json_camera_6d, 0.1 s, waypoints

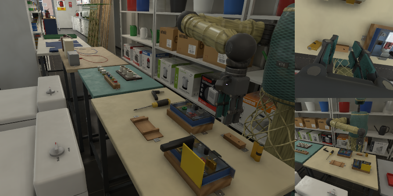R 277 60 700, -2 92 39, -32 -38 87, 40. Camera 452, 2 -92 -40
{"arm": {"position": [0.277, 0.060, 0.700], "rotation": [-0.949, 0.110, -0.296, -0.315, -0.379, 0.870], "gripper": 0.040}}

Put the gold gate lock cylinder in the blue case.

{"arm": {"position": [0.310, 0.074, 0.674], "rotation": [-0.627, 0.298, -0.720, -0.779, -0.267, 0.567], "gripper": 0.040}}
